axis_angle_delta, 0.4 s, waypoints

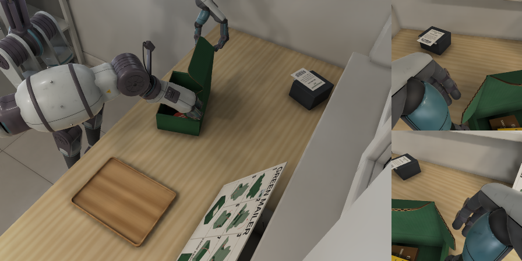R 651 -108 194, -16 49 -86, 99 3 -16, 47, tips 21 24 153, 30 92 153, 6 90 154. L 606 218 191, -2 -52 -85, -96 -24 17, 47, tips 21 -24 153, 29 -93 154, 6 -91 154. Base. Camera 945 -738 928, -23 59 -78, 92 39 2

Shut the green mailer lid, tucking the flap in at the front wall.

right position: 3.6 0.1 -0.1; rotation: 0.10 -0.16 0.98 22.3; gripper: 4.7; thumb: 0.1 0.0 0.0; index: -0.1 0.0 0.1; middle: 0.0 0.1 0.0
left position: 3.6 1.0 0.1; rotation: -0.06 -0.17 -0.98 22.2; gripper: 4.7; thumb: 0.0 0.0 0.0; index: 0.0 0.1 0.0; middle: 0.0 0.0 0.0
base: 0.0 0.0 0.0
